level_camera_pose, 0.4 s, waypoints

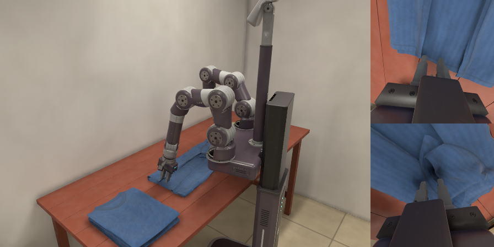R 171 831 1610, -10 98 20, -26 -22 94, 24. L -122 843 1303, -20 97 15, 80 25 -55, 24. Base. Camera 1690, -1 38 93, 100 2 0
R543708653490598520474478594024 L469711576480597515580525445024 B500500500

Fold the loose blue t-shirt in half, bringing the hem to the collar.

R538692657493599511488488599024 L473697578487599510587517454024
